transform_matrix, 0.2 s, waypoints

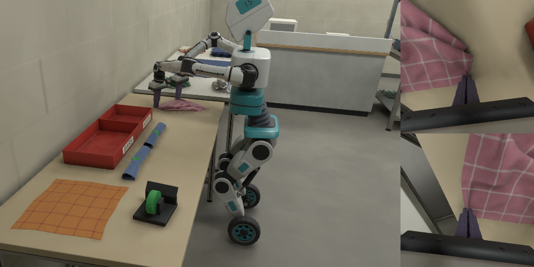R 503 -213 15, 13 -7 -99, 47 88 0, 3. L 601 -20 15, 13 -6 -99, 47 88 1, 2. Base. Camera 43 1951 770, 12 -90 -42, -99 -16 5
right matrix: -0.874 0.468 0.127 0.503 0.463 0.884 -0.067 -0.213 -0.144 0.001 -0.990 0.015; gripper: 0.003
left matrix: -0.873 0.471 0.129 0.601 0.467 0.882 -0.061 -0.020 -0.143 0.007 -0.990 0.015; gripper: 0.002
base: 0.000 0.000 0.000

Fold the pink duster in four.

right matrix: -0.875 0.468 0.126 0.498 0.464 0.883 -0.066 -0.210 -0.142 0.001 -0.990 0.030; gripper: 0.006
left matrix: -0.873 0.472 0.127 0.596 0.468 0.882 -0.063 -0.018 -0.141 0.004 -0.990 0.030
